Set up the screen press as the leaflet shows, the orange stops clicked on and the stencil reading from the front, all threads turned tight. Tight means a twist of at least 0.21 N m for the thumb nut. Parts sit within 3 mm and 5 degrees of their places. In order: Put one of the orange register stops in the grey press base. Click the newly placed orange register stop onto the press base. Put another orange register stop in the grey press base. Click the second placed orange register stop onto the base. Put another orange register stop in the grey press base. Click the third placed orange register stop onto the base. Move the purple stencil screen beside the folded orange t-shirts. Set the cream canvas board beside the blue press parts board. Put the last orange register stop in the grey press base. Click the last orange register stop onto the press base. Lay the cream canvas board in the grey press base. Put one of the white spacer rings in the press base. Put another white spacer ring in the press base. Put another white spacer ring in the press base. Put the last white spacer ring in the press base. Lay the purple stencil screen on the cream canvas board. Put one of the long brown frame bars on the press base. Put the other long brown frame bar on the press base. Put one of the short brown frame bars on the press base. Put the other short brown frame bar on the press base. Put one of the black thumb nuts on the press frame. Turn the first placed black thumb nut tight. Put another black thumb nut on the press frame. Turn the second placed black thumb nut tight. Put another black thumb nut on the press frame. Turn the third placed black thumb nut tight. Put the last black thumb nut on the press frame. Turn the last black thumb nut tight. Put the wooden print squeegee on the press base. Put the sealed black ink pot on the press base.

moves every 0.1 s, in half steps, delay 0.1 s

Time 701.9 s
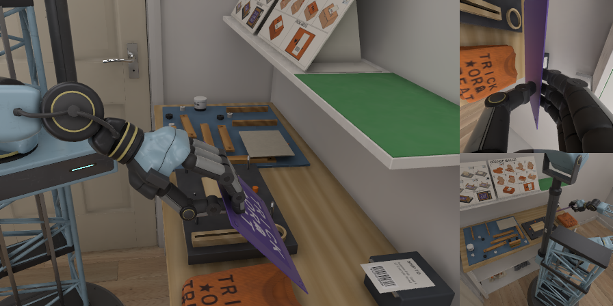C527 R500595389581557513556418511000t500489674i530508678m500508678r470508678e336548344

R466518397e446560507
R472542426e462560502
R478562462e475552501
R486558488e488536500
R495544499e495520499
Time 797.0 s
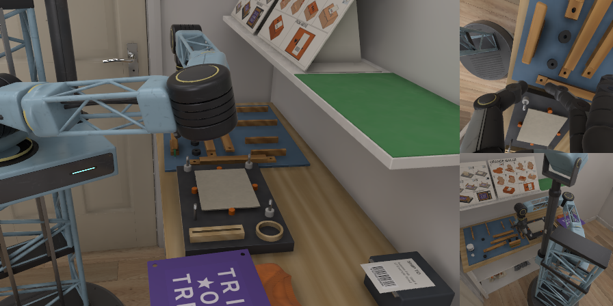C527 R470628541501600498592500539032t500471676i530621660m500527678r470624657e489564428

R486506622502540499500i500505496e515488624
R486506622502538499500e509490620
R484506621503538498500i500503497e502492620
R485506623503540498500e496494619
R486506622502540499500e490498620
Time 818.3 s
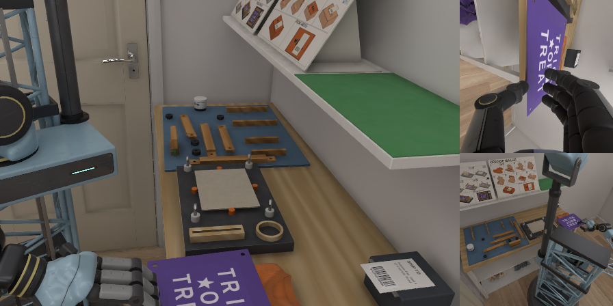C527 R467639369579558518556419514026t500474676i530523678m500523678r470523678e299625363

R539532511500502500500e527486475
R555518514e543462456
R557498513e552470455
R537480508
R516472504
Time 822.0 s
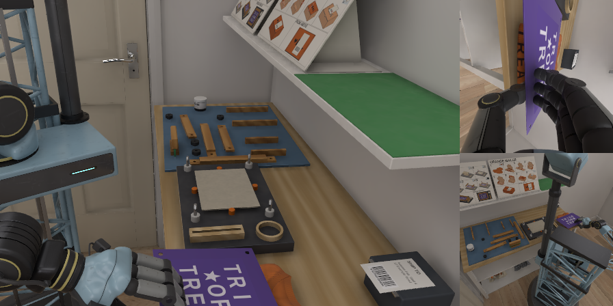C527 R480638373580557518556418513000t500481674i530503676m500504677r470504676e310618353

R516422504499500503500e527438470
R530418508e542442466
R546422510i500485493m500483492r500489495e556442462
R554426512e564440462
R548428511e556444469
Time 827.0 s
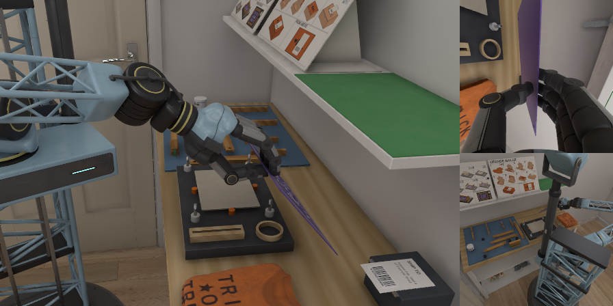C527 R521596428584552517551415511000t500484673i530502677m500502677r470504676e372536344

R542514603503502486500
R539518605502502485500
R535518605502502485500
R528518606502502485500e637566530
R519518607503502486500e632554542
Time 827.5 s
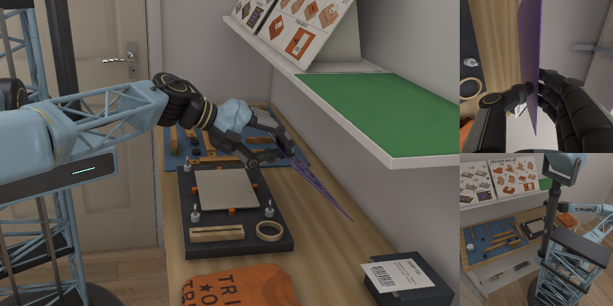C527 R532599456590540517540409508000t500484673i530502677m500502677r470504676e408559343

R509516606502502487500e627554550
R469512577501502490500t500515495e580540534
R434506537
R444500508
hold
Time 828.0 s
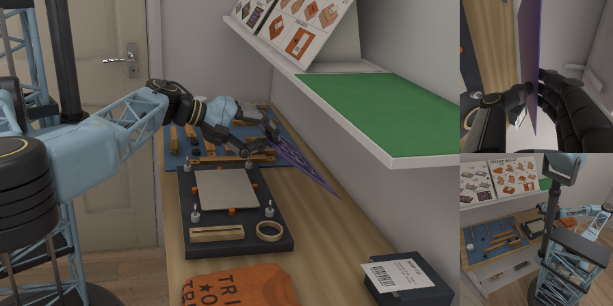C527 R525602475593532516532405506000t500484673i530501677m500502677r470504676e433570352

R503502501500500500500
hold
hold
R501500502r500484490 B499500499
B498500497
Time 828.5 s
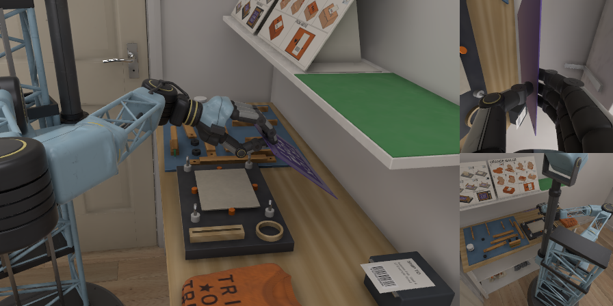C527 R524602475593532516532405506000t500483673i530501677m500502677r470504676e432570352

R503500501500498500500 B497500494
R504498500 B496500491
R505498501500498500500 B494500488
R509498507500496500500 B493500486
R510500508 B492500484
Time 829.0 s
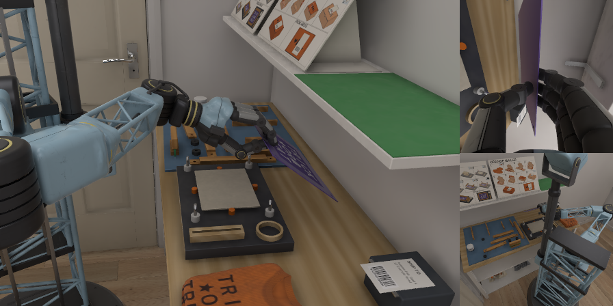C527 R524602472593533514532406506000t500483673i530502677m500502677r470503676e428570351

R510500513502494499500 B490500482
R510500517501492497500t500515495i500485491m500480488 B489500480
R511498519499494498500 B489500479
R513498522500492500500 B489500478
R514498527500492500500 B488500477
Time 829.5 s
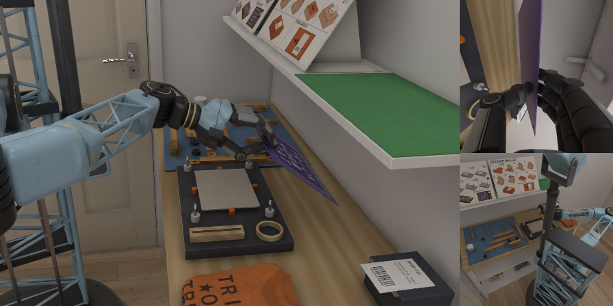C527 R524602469594533513532405505000t500483673i530502677m500502677r470503676e419571352

R513498525502492499500 B487500476
R514500527502490499500 B487500476
R513500530500490500500 B488500477
R512498532500490500500 B488500478
R515498533500490500500 B488500478
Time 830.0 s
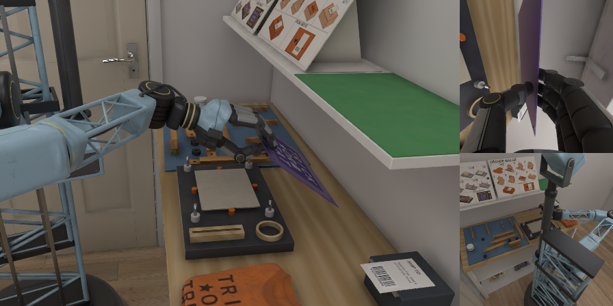C527 R524602468594533513532406505000t500483673i530502677m500502677r470503676e409571355

R514498531502492499500 B489500479
R511500531501492497500 B490500480
R510500529499492498500 B491500482
R510498529500492500500 B492500484
R510500529502492499500 B493500487
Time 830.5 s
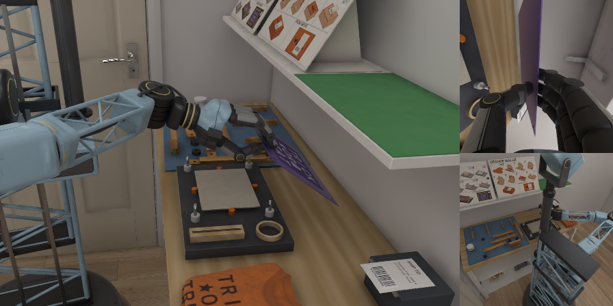C527 R524602469594532513532405505000t500483673i530502677m500502677r470503676e403571359

R508500525502494499500 B494500490
R505498525500494500500 B495500492
R503498521 B497500494
R503500517500496500500
R503500512
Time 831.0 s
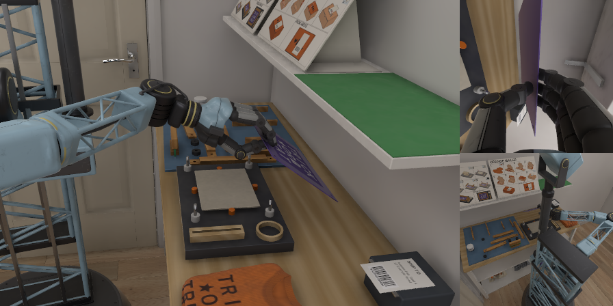C527 R524602472593533514532405506000t500483673i530502677m500502677r470503676e403571361

R501500509 B499500501
R500498504500498500500 B497500501
R501498497 B496500500
R502498492 B495500500
R505500488 B495500500
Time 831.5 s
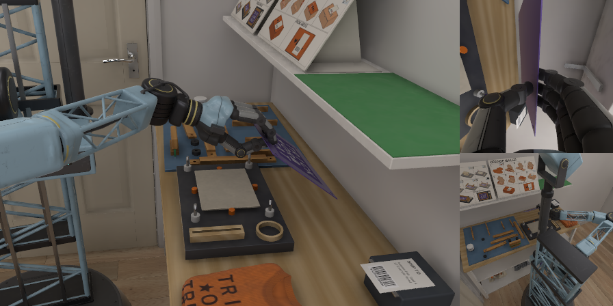C527 R524602475593533516532406506000t500483673i530502677m500502677r470503676e403571363

R505500488 B493500500
R504500484e489500497 B492500500
R506498483e485496495 B491500500
R507498480i500484490m500479487r500483490e483498494 B490500500
R506500478e483500494 B489500500
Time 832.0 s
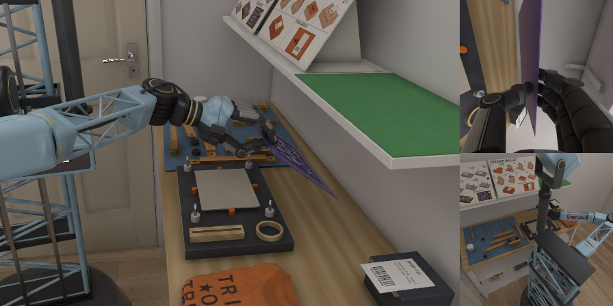C527 R524602475593533516532406506000t500483673i530502677m500502677r470503676e399570365

R506498478e483500494 B488500500
R507498477e482498492 B488500500
R508500474e484502496 B487500499
R510500473e483500494 B486500499
R509500472501500497500e481500495 B485500500
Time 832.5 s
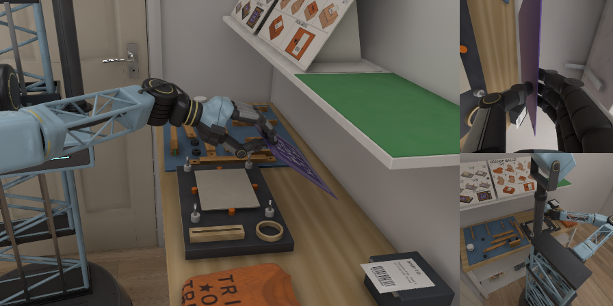C527 R524602474593533516532406506000t500483673i530501677m500502677r470503676e392570370

R509498472e481500495 B484500500
R509498469e481500495 B484500500
R509498469e481500495 B484500500
R511500468e480500493 B483500500
R511500468e485498498 B483500500
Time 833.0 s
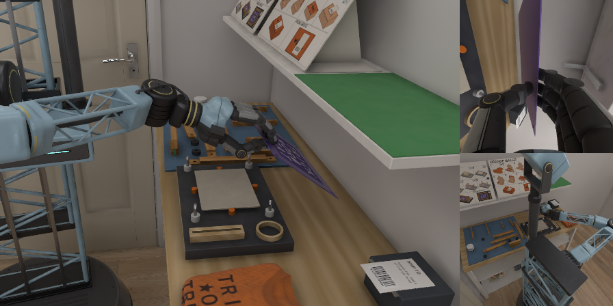C527 R524602474593532516532405506000t500483673i530501677m500502677r470503676e384569376

R509498469e485500498 B483500500
R510500466 B483500500
R511498468 B483500500
R511498468 B483500500
R511500468 B483500500
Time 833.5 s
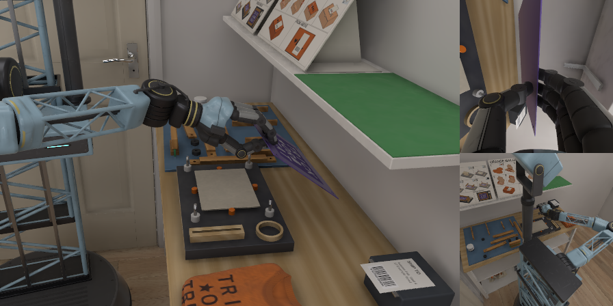C527 R524602474593532516532405506000t500483673i530501677m500502677r470503676e376568384

R510500466 B483500500
R509498469 B483500500
R509500469 B483500500
R509500469 B484500500
R509500472 B485500500
